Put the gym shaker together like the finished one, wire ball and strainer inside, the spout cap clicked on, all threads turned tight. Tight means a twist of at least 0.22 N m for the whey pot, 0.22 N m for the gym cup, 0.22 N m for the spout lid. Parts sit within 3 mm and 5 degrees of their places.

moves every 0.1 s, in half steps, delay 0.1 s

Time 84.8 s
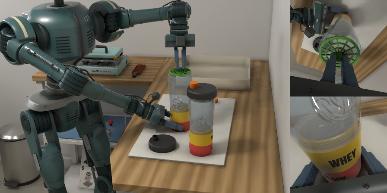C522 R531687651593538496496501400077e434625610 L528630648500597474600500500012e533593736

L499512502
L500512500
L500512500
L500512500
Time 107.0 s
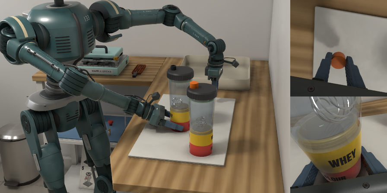C522 R531687651593538496496500400077e434625610 L571679711500600500465500406028e524602766

L444390465499540502500
L429402455501540503500
L418414446502540501500
L414424437500540500500
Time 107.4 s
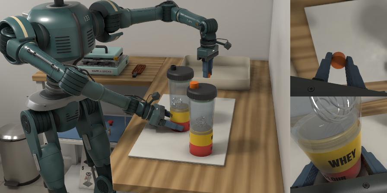C522 R531687651593538496496500400077e434625610 L560655704500600499441500419028e522599770

Re502500501 L415428431499540502500e518478467
L421428423501540503500
L427428417502538501500
L434430412500528500500
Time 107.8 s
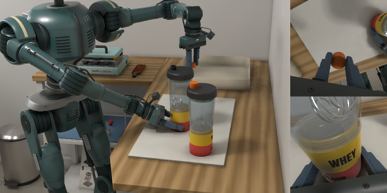C522 R531687651593538496496500400077e434625610 L543639690500600500420500440028e526595763

L441428407500514500500
L449430402
L455434398500502500500e514454391
L457450395
